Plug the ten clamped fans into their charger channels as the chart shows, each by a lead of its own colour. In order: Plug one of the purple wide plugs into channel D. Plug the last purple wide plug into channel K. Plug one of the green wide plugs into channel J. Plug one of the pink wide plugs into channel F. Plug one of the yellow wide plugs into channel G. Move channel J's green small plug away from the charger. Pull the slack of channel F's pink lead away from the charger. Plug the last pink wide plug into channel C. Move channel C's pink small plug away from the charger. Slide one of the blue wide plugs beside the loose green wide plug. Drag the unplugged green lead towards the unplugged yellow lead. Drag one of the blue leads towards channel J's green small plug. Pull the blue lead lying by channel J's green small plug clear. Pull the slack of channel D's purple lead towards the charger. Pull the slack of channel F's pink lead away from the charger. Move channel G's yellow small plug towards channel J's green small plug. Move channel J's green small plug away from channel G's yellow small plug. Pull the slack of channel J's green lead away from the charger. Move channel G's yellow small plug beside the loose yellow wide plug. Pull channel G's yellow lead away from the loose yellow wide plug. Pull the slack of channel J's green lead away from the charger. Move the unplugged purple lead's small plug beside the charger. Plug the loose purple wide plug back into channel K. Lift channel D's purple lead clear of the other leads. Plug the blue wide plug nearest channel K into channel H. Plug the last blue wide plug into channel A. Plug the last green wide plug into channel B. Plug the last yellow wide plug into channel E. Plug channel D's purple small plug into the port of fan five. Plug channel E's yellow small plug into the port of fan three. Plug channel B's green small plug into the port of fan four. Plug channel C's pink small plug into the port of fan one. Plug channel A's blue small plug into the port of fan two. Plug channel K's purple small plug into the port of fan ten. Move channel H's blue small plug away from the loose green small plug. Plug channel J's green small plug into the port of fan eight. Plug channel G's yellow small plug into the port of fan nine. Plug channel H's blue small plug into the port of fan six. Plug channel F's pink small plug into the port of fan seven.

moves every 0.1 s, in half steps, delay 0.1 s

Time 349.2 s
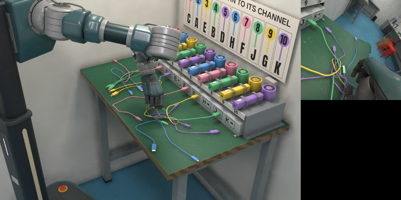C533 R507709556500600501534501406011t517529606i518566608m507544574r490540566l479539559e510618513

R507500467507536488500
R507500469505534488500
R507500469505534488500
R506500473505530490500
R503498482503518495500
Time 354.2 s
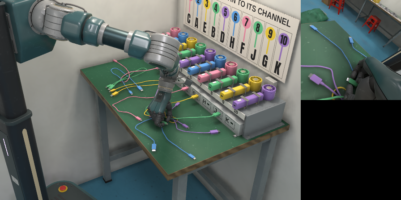C533 R516723545519598495438508422007t517531606i518562607m507543575r490540566l479539560e509623509

hold
hold
hold
Rt500500501i499501502
Rt500504500i500496501
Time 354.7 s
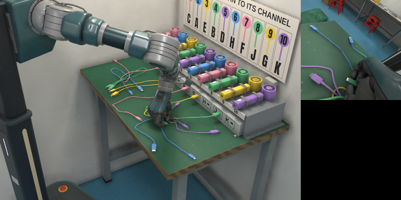C533 R516723545519598495438508422007t517531606i518562607m507543575r490540566l479539560e509623509

Rt501505500
R495504504i500495501
Rt500503500i500495500
Rt499501500i500498500
Rt500501498i501497498m500500499l500500499
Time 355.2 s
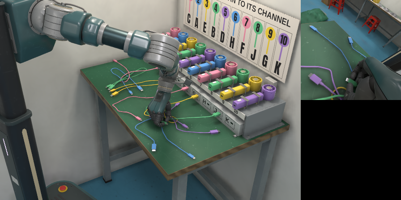C533 R516723545519598495438508422002t518534607i518559608m507543575r490540566l479539560e509623509

Rt500505497i501493497m500500497r500500497l501500498
Rt501508495i502490495l501500497
Rm500500497r500500497
Rm500500497r500500497l501500497
R498498501m500500497r500500497
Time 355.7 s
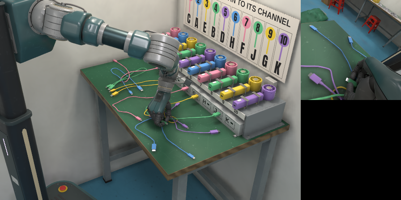C533 R515723545519598495438508422001t518535605i519558607m507544571r490540563l479539557e509623509

R496492501i501491496m500500497r500500497l500500498
R489488497502510499500t500508497m500500497r500500497l500500498
R477486494501524502500m500500497l500501498
R465486490502538506500t500506498i501494497m500500497r500501497l500501498
R460488491502544506500t500504499i501495498m500500497
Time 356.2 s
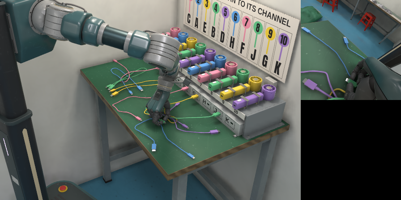C533 R513721545517598494430508429001t518535606i518557608m507544566r490540559l479540553e508623507

R456492494504550505500t500504498m500501498l500501499
R451496498503552503500r499502499
R448496501503556503500l500501499
R445498504503556503500
R445498506503556503500t500505498l500501500
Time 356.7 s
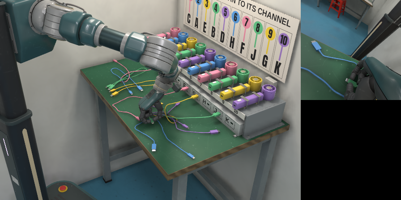C533 R501720544510599490405506468002t518534606i519557608m507545564r490542556l478541551e506621500

R446498508503556503500t500506497i501494496m500500499r500501500
R450498513505556503500t500507497i501493496
R451498519504554501500t501508496i502492495r500501499
R453498525504554501500t501509496i502491495l500500499
R452498529504554501500t501508496i502492495
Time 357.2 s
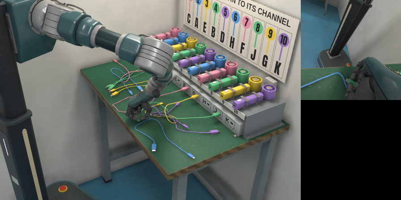C533 R489720547504599489401505512002t518535606i518557608m507545563r490543556l478542551e503619491

R455498530504552499500t500509496i501491495
R457496532504550499500
R460496535504548499500
R464498540502546499500
R465498544500544500500t501507497i502493496
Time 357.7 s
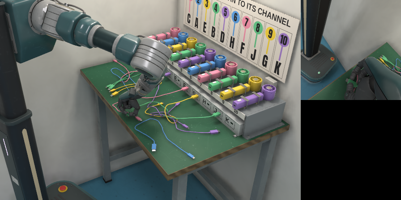C533 R478719556500600491419505559001t518535606i518557608m507545563r490543556l478542551e500618487

R467498543500542500500t501506497i501494496
R476498532502530499500t501504498i501495497
R486498515502514499500
Rt500504498r500500501l501500501
Rm500500501
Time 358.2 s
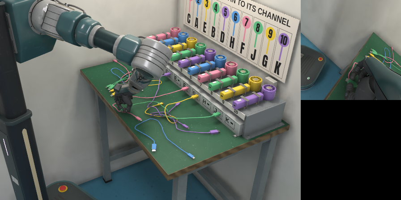C533 R472719563497600492436505577001t518535606i519557608m507545563r490543556l478542551e501619488

hold
R504484499500494500500
R510464499500488500500
R516450499500482500500
R518446499500478500500
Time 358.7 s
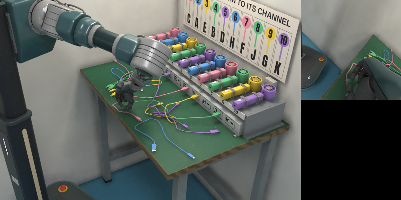C533 R474715563498600492432505573002t518535606i519557608m507545564r490543557l478542551e500618487

R522444496500472500500
R527442492500466500500t500505498i501494497
R534442488500460500500t500506497i501493496m500500499r500500499
R537440485498454501500t500507497i501492496
R538440482498452499500t501509496i502491495
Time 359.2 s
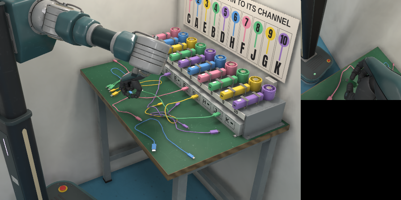C533 R482700561500600492414504551002t518535606i518557608m507545563r490543556l478542551e499614484

R540440481499450498500t501510495l500500499
R541442477499448498500
R543446470498446501500i502490494
R543456462498444499500
R545464455498440499500
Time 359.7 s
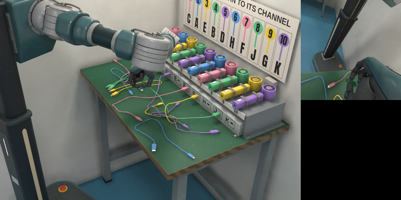C533 R493685555504600494400504508001t518535606i520557608m507545563r490543556l478542551e500612485

R545470449498440499500
R544474447498440499500
R546476444499440498500
R544474445498440499500
R531480459498456499500
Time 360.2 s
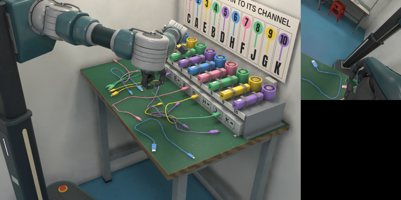C533 R504679543507600497408505461001t518535606i520557609m507545563r490543556l478542551e500611484

R513492481
Rt501509496i500491494
Rt501506497i500493496m500501500
Rt501504498i500495497
hold
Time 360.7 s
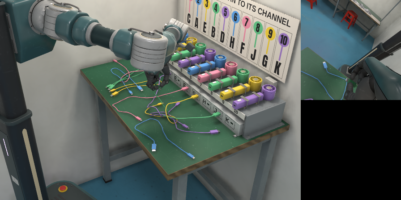C533 R508676538508600497417505444002t519535606i519557608m507545563r490543556l478542551e499610483

Rm500500501l501500501
Rr500500501
hold
hold
R509516474500496500500
R520532448500492500500
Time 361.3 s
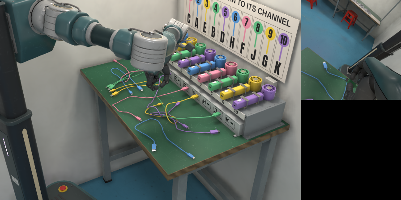C533 R508676538508600497417505444002t519534607i519557608m507545564r490543557l478542551e499610483

R525540432500492500500
R526540434499494498500t500506497i501495497
R525542438499494498500t500507497i501494497m500500499r500500499
R527542444499492498500t500508496i501493496
R529544450499492498500i501492496
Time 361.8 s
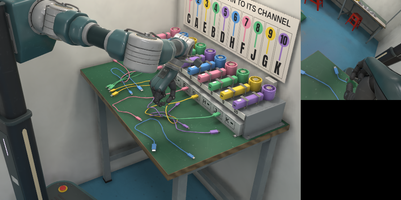C533 R515686523508600497421505439002t519534607i519557608m507545563r490543557l478542551e494609477

R530548455499492498500t500509495i502491495l500500499
R531550464499494498500t500510495
R531552472498494499500
R532552476497494497500
R533554477497492497500
